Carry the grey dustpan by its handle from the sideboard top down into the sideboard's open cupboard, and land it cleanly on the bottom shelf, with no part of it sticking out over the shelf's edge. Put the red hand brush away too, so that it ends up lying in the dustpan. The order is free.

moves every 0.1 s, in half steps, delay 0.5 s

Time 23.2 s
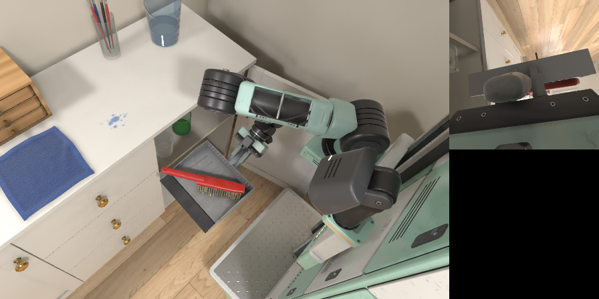C560 R531755381444565448567499426022e511658380

R499502499e500502497
R499510499
R501520499e500522500
R501528499e500532503
R501542499e500544503
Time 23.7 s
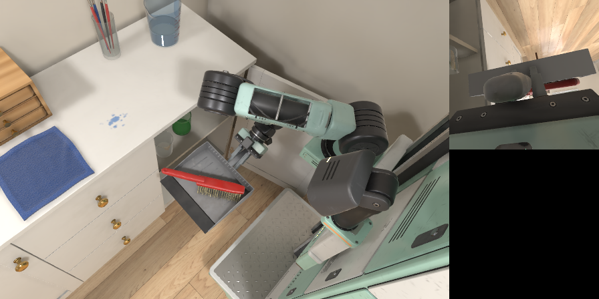C560 R531756381444564448567499426022e511658381

R500550500e500550503
R501558499e500560506
R501566499e500566506
R501568499e500568508
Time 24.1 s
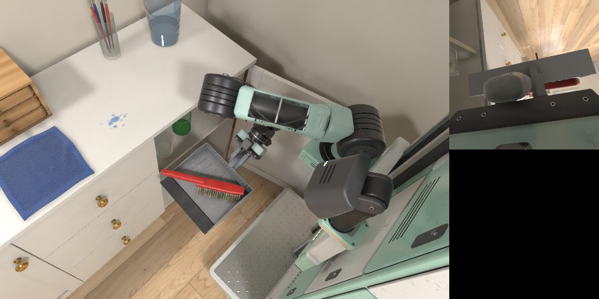C560 R531760381444565448567499426022e511662380

R500560500e501560507
R500552500e501554504
R501546499e500548503
R501546499e500548503
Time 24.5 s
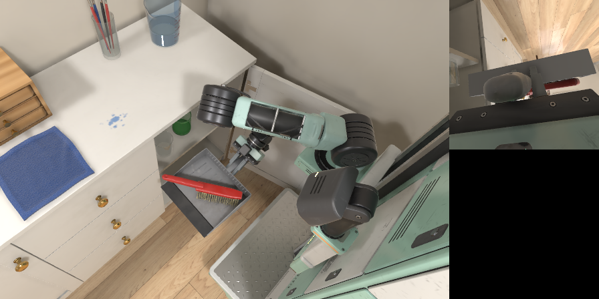C560 R531771381444565448567499426022e511674380

R501550499e501552504
R500552500e501552504
R500552500e501552504
R501548499e501550504
